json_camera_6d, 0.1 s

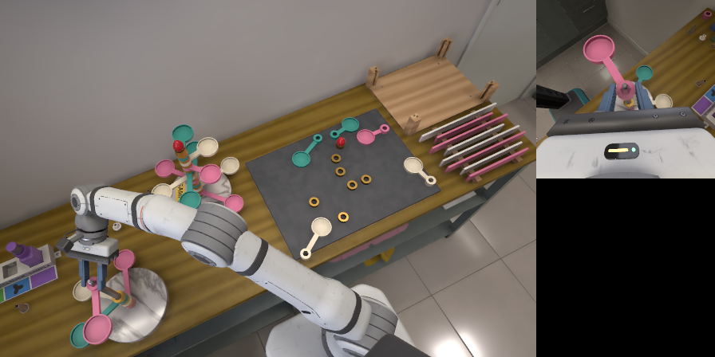R -435 260 930, -11 95 29, -98 -15 13, 33. Base. Camera 1193, -5 -48 -87
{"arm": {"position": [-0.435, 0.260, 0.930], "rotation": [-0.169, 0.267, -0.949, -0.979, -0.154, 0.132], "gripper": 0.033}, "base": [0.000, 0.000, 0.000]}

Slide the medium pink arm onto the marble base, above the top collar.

{"arm": {"position": [-0.433, 0.281, 0.970], "rotation": [-0.170, 0.266, -0.949, -0.979, -0.154, 0.132], "gripper": 0.028}, "base": [0.000, 0.000, 0.000]}
